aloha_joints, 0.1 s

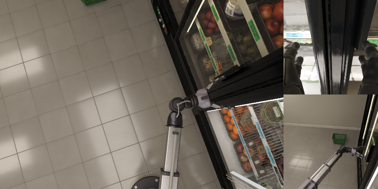R joints 71 179 182 -90 -69 0, 130 -954 1219, -77 -64 0, 64 -77 0, 126, tips 19 -74 147, 18 74 146, -18 74 146, -18 -74 146. Torso joints 889. Camera 434 -648 2219, 6 -12 -99, -90 -44 0
[1.245, 0.179, 0.182, -1.570, -1.199, 0.001, 1.00, 0.019, -0.074, 0.147, 0.018, 0.074, 0.146, -0.018, 0.074, 0.146, -0.018, -0.074, 0.146, 0.889]

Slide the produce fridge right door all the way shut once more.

[1.197, 0.174, 0.177, -1.570, -1.247, 0.001, 1.00, 0.019, -0.074, 0.147, 0.018, 0.074, 0.146, -0.018, 0.074, 0.147, -0.018, -0.074, 0.146, 0.889]
